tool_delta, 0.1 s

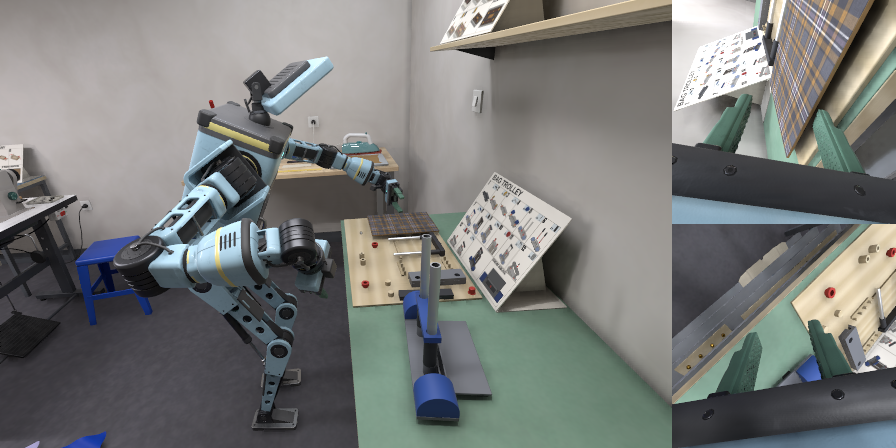R -55 466 707, 18 82 54, 26 -57 78, 47. L 251 559 1444, 25 25 -93, -4 97 25, 62. Base. Camera 1403, -3 40 91, 100 7 0

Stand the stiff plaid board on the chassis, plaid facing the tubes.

R500500500 L502510516508500500500 B500500500
